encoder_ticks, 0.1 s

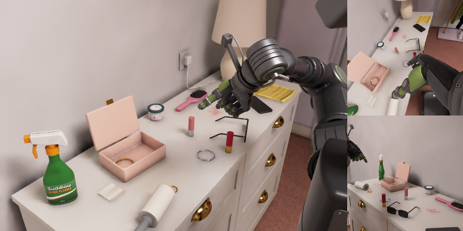R joints 155 84 68 141 89 114 -9, 368 -231 273, 71 20 -68, -17 -88 -44, 61, tips 16 -2 113, 17 100 109, 6 50 72, -12 46 64, -26 44 58. Torso joints 702. Camera 189 468 652, 33 -80 -50, -92 -38 1
3806,3008,2825,3655,3065,3340,1943,61,16,-2,113,17,100,109,6,50,72,-12,46,64,-26,44,58,702

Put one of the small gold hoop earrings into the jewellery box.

3805,3010,2824,3657,3063,3339,1944,61,16,-2,113,18,100,109,6,50,71,-12,46,63,-26,44,58,702
